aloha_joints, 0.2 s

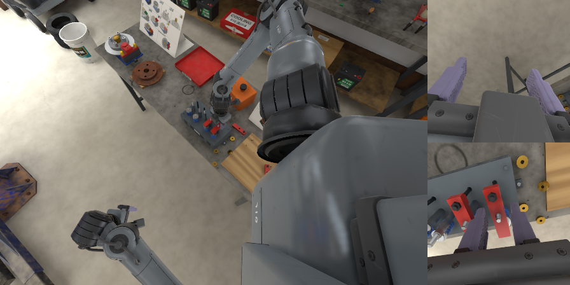R joints -38 81 -22 103 -32 -18 45, 172 -508 167, 0 0 -100, -72 69 0, 36. L joints 18 -7 -37 86 21 -106 17, 463 -7 302, 0 0 -100, 0 -100 0, 94. Torso joints 773. Base. Head -85 68. Camera 165 -57 1021, 3 -37 -93, -100 -9 0
[0.320, -0.120, -0.642, 1.505, 0.362, -1.849, 0.296, 1.00, -0.659, 1.421, -0.378, 1.797, -0.552, -0.316, 0.792, 0.38, 0.773, 0.000, 0.000, 0.000, -1.484, 1.186]

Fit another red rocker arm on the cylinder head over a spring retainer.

[0.319, -0.119, -0.642, 1.506, 0.362, -1.850, 0.297, 1.00, -0.837, 1.592, -0.402, 1.854, -0.345, -0.255, 1.205, 0.38, 0.773, 0.000, 0.000, 0.000, -1.483, 1.186]
